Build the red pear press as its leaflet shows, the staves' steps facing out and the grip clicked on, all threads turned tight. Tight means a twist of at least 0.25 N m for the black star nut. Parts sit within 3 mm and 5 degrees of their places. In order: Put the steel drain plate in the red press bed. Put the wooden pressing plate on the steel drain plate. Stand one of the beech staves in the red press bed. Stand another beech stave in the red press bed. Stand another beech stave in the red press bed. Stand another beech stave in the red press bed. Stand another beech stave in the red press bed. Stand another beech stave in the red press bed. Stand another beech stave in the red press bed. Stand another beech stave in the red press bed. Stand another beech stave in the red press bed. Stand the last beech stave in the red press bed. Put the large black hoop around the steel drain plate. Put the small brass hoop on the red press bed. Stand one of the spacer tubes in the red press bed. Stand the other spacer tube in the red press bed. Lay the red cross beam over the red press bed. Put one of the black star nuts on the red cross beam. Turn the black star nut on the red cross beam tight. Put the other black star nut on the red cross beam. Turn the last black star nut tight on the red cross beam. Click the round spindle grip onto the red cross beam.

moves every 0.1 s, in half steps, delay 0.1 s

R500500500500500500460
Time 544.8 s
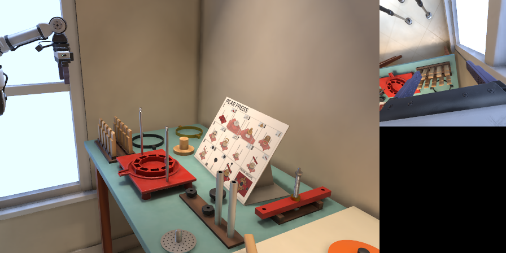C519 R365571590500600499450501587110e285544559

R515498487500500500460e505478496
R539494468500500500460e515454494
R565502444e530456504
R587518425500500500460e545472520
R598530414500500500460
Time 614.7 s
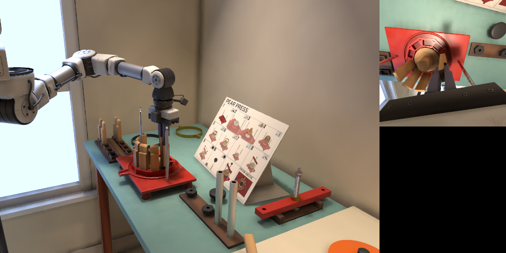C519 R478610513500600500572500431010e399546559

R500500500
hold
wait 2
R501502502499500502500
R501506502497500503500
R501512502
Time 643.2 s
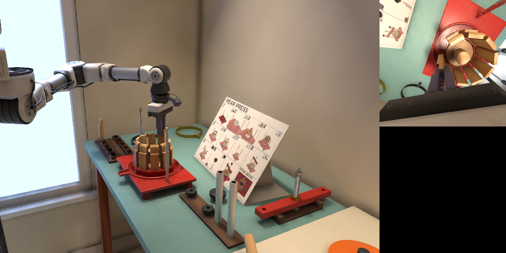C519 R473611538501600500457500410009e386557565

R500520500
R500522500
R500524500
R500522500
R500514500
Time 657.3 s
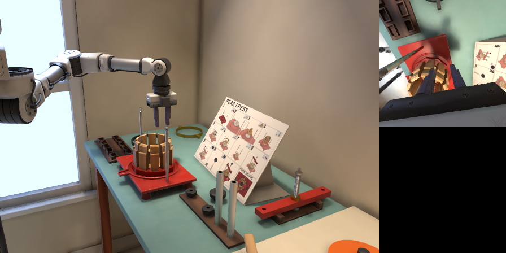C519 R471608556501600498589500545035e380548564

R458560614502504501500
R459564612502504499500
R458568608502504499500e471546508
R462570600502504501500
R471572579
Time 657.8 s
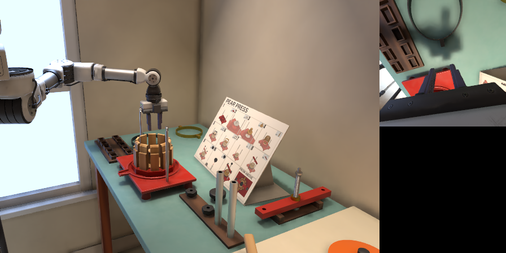C519 R461625584500600499591500542035e372558567

R481564556502502499500
R490544530
R497522511
R500508500
hold
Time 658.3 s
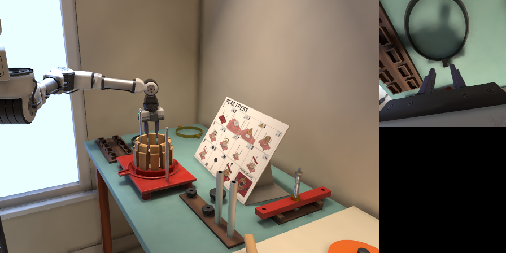C519 R458635592500600500591500541035e371564567

R500500500
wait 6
R509514495
R516530491500498500500
R515546494
R506552498
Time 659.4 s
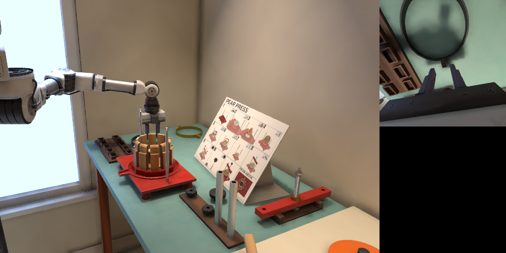C519 R460638591500600500591500541035e373565567

R500552500
R500544500
R500528500
hold
hold
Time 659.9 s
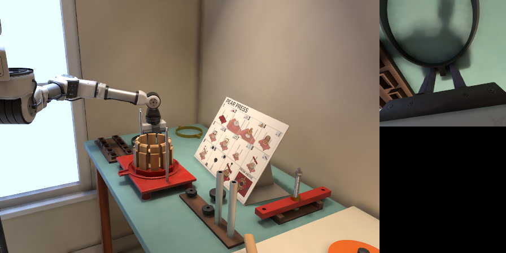C519 R460650591500600500591500542035e375571567

R498498501500500500464
hold
R500500500
hold
hold
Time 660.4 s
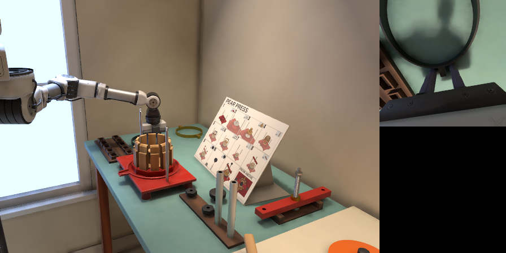C519 R460650591500600500591500542026e375571567

hold
hold
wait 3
R503470495500502500500
R507438488500506500500
R523414464502518499500
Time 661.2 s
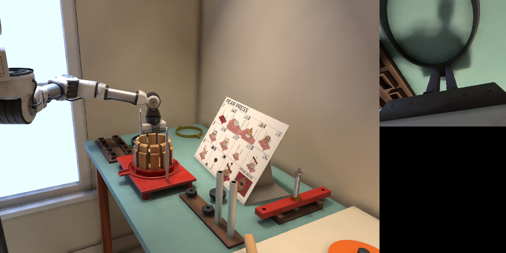C519 R461648590500600499591500541013e374570567

R538410437502530501500
R548412415502540501500
R544414408501544502500
R536414402501548502500
R528414400501550502500e527464492
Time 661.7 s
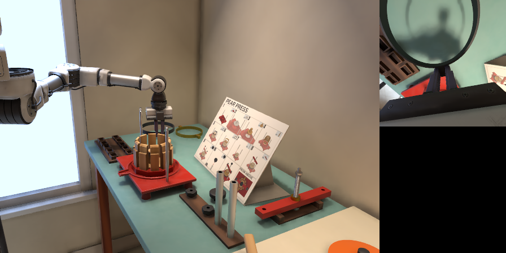C519 R469626574500600499599500515013e379558566

R518414397502552499500e521464492
R506416396500554500500
R488430393500558500500
R472450387500562500500
R452476385502564499500
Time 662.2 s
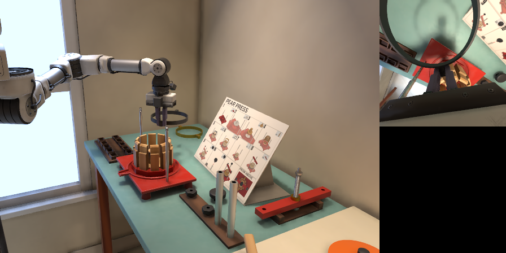C519 R472605547500600499594500466013e383549564

R436494387502566501500
R420504396501562502500
R413510406498558501500
R421522427498546501500e465522508
R438532449500532500500
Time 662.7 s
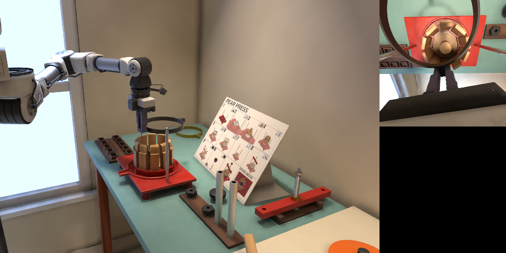C519 R455603519500600500561500420013e376547565

R465530473500516500500
R487518489
R498506499
R500502500501500498500
hold
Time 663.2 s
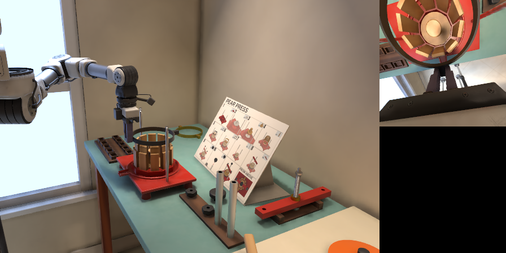C519 R446608512499600499548500412013e373551566

hold
R501498502501500498500
hold
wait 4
R500512500
R499528502501500496500
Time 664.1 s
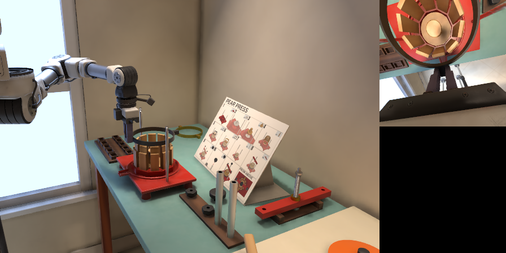C519 R446609512500600500548500412013e373551566

R499536502
R499532502
R501526502
R500522500
R500520500499502498500
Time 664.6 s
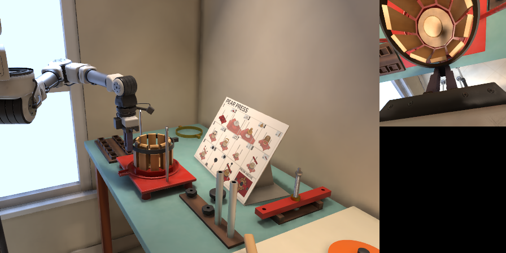C519 R446617513501600500548499412013e372555566

R500518500
R500510500501500498500
hold
R500498500
hold
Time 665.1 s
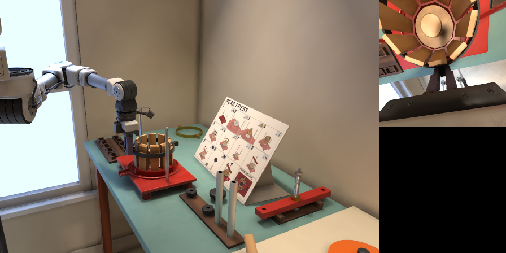C519 R446621513501600500547499412013e372557567

R500502500
R500520500
R500540500
R502550501
R502550501500500500500
R501540502
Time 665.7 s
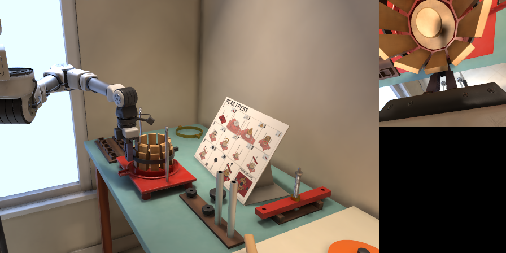C519 R446630513501600499547499412013e373562567

R500528500
R500514500
hold
hold
R498508501501500502517
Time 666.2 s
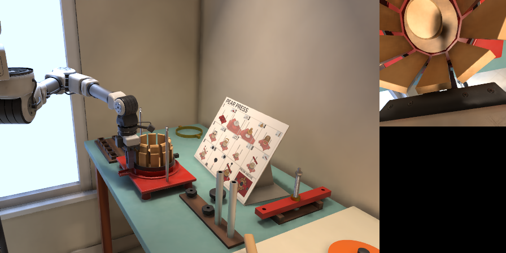C519 R446634513501600500547499412013e373564567

hold
hold
hold
hold
hold
hold
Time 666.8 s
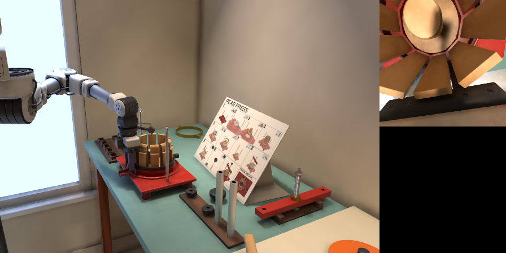C519 R446635513500600500547500412030e374564567

hold
hold
R500464500e498488499
R500428500500500500505e490472501
R495396510500496500500
R489386526500490500500
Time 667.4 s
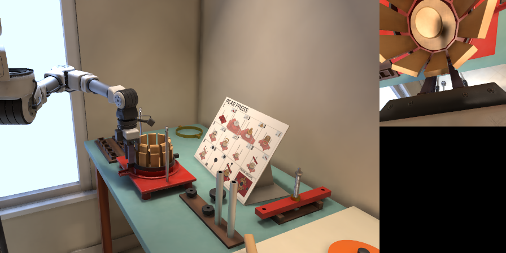C519 R446625513500600500547500412030e373561567

R475402559498476501500
R463428594498464501500
R458456620500454500500
R463474631501448502500e413498486
R473484639501444502500
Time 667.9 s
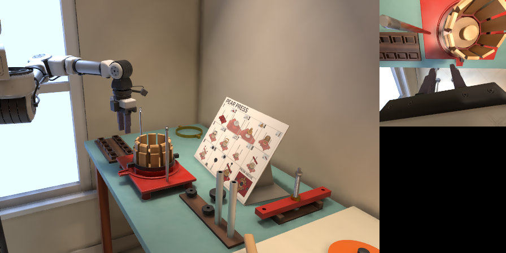C519 R438605535501600500570499429035e354551565

R484492640500444500500
R496508638502442499500
R508526637502442499500
R522544633502444499500
R533554628502446499500
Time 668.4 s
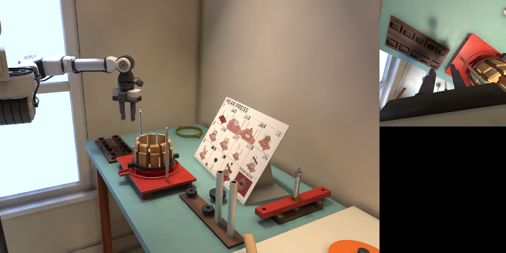C519 R437607570501600499596499473035e345552563

R543560621502446499500
R555562617502448501500
R564562613502450499500
R573562608504450499500
R576560599504452499500
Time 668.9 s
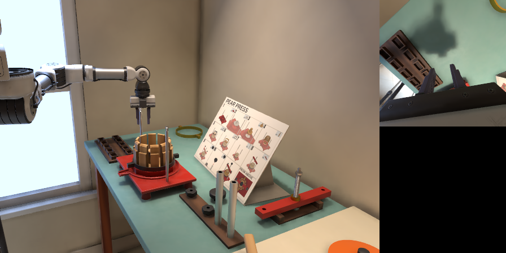C519 R450623601500600498598500520035e363559567

R578556590504458499500
R566546570502466499500
R552532550502476499500
R532518526504488499500
R515508508504496499500
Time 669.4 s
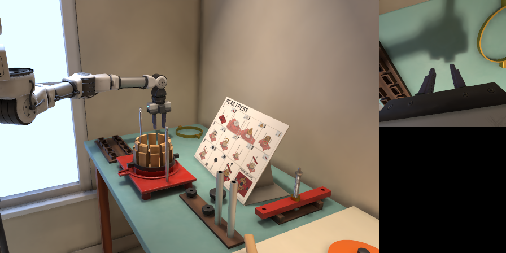C519 R465635620500600498587501549035e393568564

hold
hold
B503499500
B512496500
B526491500
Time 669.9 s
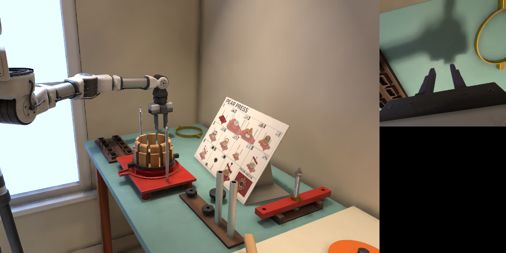C519 R467635620501600500587499550035e396569563

B540487500
B550483500
B556481501
B557480501
B554482500
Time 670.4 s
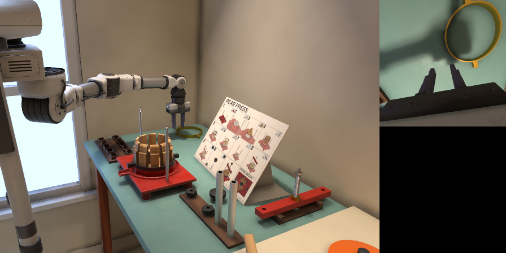C519 R491635625501600500587499550035e417569568

B546484500
B535488500
B520493500
hold
hold
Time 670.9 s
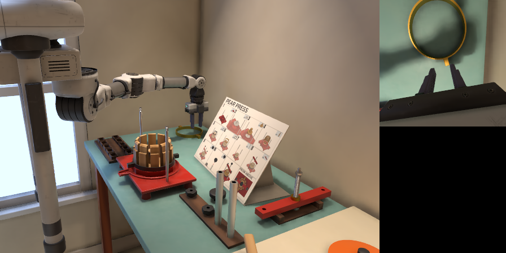C519 R511636629500600500587500550035e440569572

hold
hold
hold
hold
hold
R516510504500492500500
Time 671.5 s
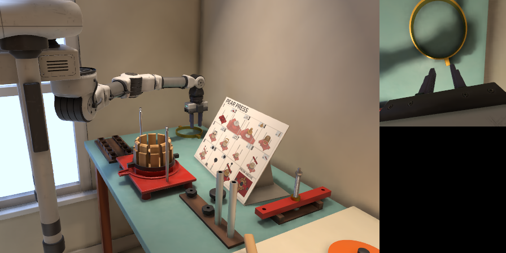C519 R510635629501600500587500550035e439569572

R527524507500484500500
R524542504500488500500
R509552504
R501556502
R500548500
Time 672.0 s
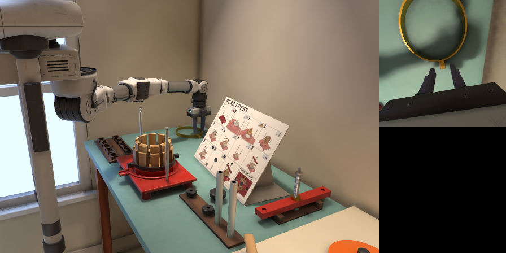C519 R514643630500600500583500556035e447573569

R500530500
hold
R500500500
R501500498500500500465
R500500500
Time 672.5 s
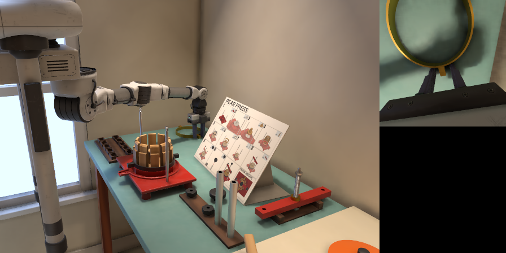C519 R514650630500600500583500556035e448577568

hold
hold
hold
hold
hold
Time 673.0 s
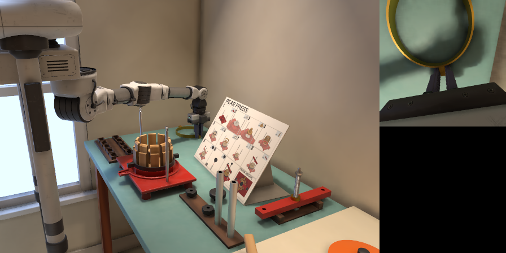C519 R514650630500600500583500556013e449577568

hold
R499468496500504500500
R495434491500512500500
R480400474502542501500
R466388454501574502500
R456386440501594502500
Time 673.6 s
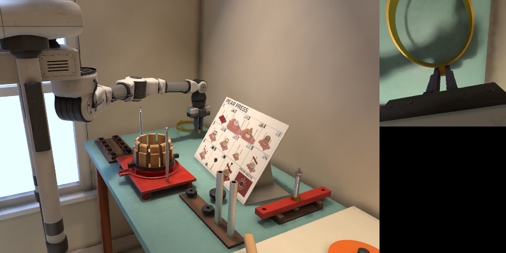C519 R512638627501600500590499544013e441570572

R456390434501602504500
R457392431501604504500
R461390430501606502500
R463392429499606502500
R465392429501604502500
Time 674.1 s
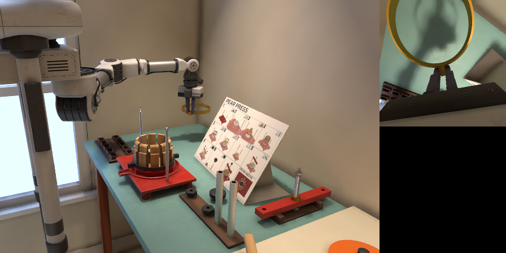C519 R502610611501600500590499457013e417554575

R469394430501604502500
R471396429501606502500
R475402428500606500500e473470491
R477414428500604500500
R479454427500604500500e470476490
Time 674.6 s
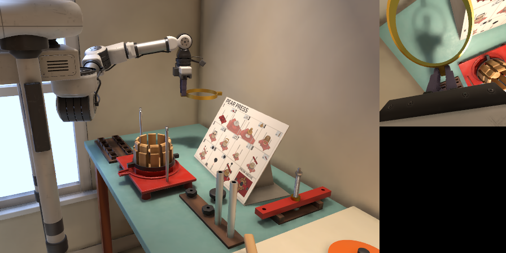C519 R493583592500600500516500401013e407543572

R481496426500604500500e469488492
R485524425498606501500e473516501
R487534425498606501500e473510500
R489538426498604501500e479510500
R491538424498604501500e487526506
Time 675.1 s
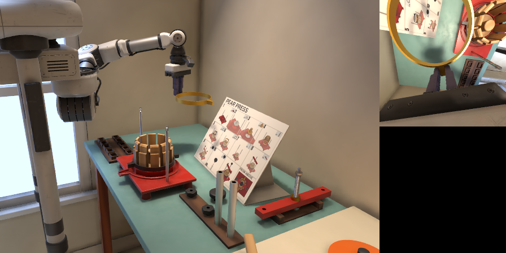C519 R488581573499600501429500430013e400541571

R494540423498606499500e494534508
R496542422498606499500e497514503
R498542421496604501500e506514505
R500540421496604501500
R502544420496604501500
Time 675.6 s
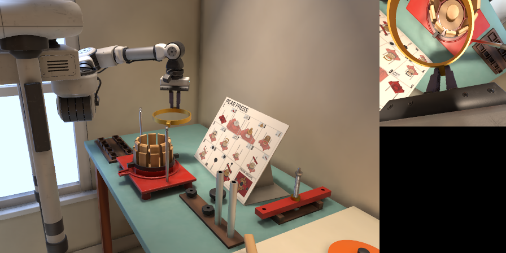C519 R486592553500600501402500518013e398546572

R503546422498600501500
R503552432498586501500
R504554449499568502500
R502540470499538502500
R501520487498514501500
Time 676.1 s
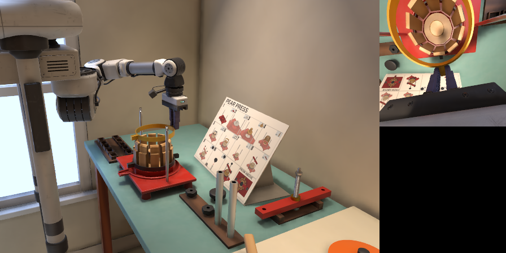C519 R487605535501600501447500585013e406557575

hold
R500500500499500502500
hold
hold
R498498499499500502500
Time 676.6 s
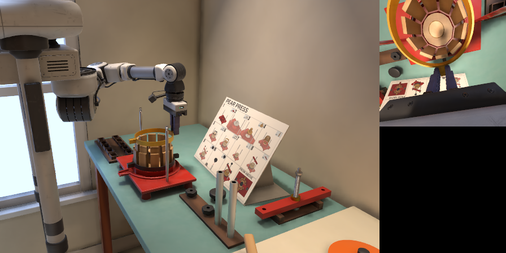C519 R487608534501600500453500588013e407559575

hold
hold
R500498500
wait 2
R497500503498500507500
R493502506496500509500
R495510504496500507500
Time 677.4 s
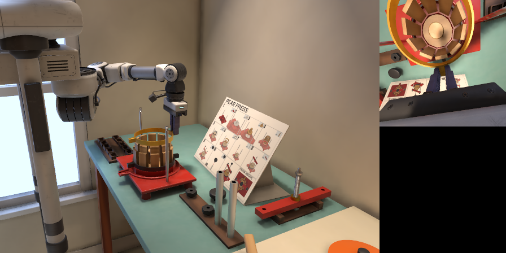C519 R486608534498600499453500588013e407559575

R496520501
R498524501
R500522500
R500512500
hold
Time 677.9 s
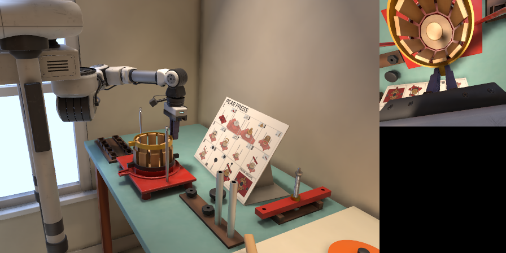C519 R486614534496600498453500588013e407561576

hold
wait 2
R499510498
R498520499501498502500
R498522499
R500516500
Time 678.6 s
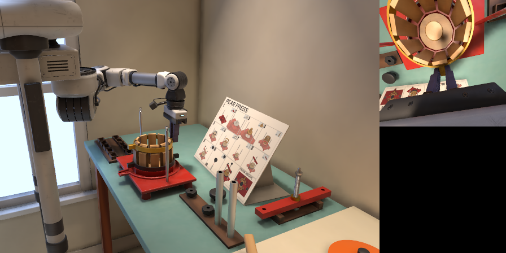C519 R486617534496600499452499588013e407563576

R500510500
hold
hold
R500512500500500500517
hold
hold
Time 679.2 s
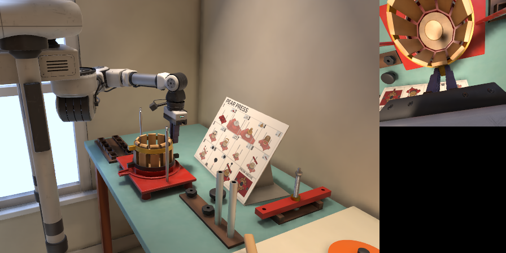C519 R486617535497600498452500588013e407563576

hold
hold
hold
hold
hold
R501466496500500500512
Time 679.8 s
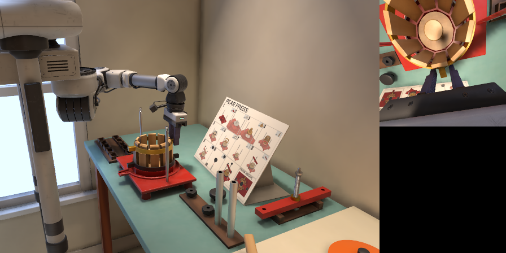C519 R486619534496600498452500588030e407564576

R506436484500496500500
R521432450502488499500
R538448414502480499500
R548464386502474499500
R553472374501470498500
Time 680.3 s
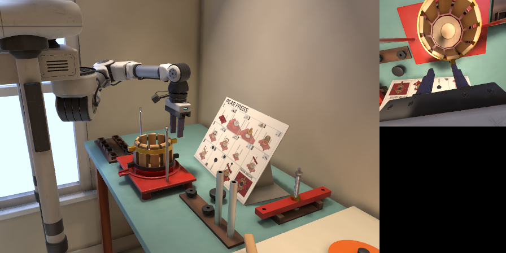C519 R490606525496600499445499584042e417556575

R554476370499468498500
R556478367499468498500
R556482367499468498500
R556484367499468498500
R556486367499468498500
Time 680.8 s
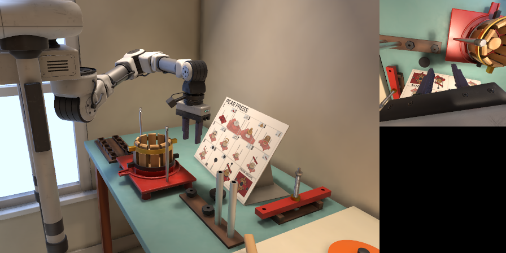C519 R504600491497600500424498565042e451544564

R557488367499468496500
R557490367499468496500
R558494369499466496500e599504395
R558496369499466496500e593516388
R555502372499468498500e578510386
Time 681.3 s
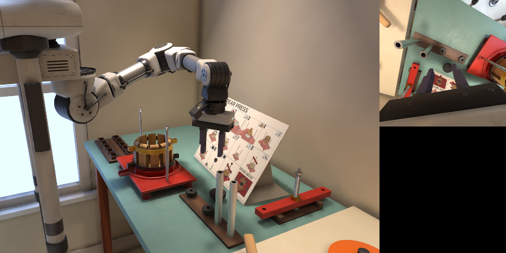C519 R518597456499600500409499540042e480538539

R546516391499474498500e558508398
R537528419499480496500
R523528456
R510518485499496498500
R504510501
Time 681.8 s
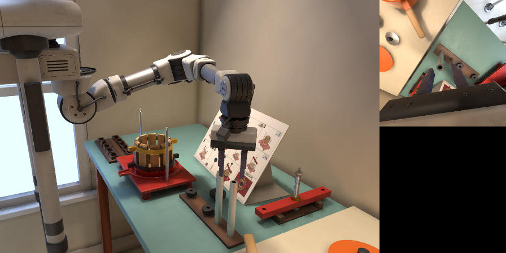C519 R528601431500600500402500521042e494541516

R502504501
hold
hold
hold
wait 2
R504524505
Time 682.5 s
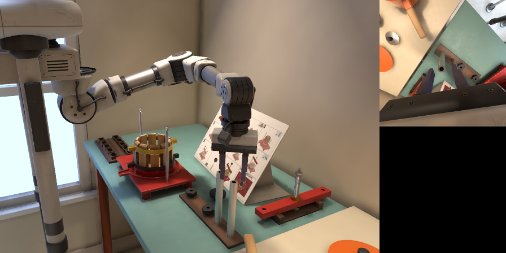C519 R528602431500600500402500520042e494541516

R509548508
R506560507
R502552501
R500530500
R500510500
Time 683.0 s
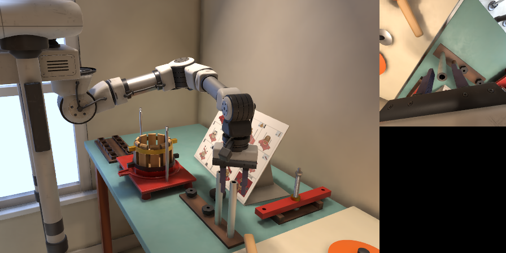C519 R529614432500600500402500520042e495546517

hold
R500500500500500500460
R500500500500500500460
R500500500500500500460
hold
R500500500500500500469
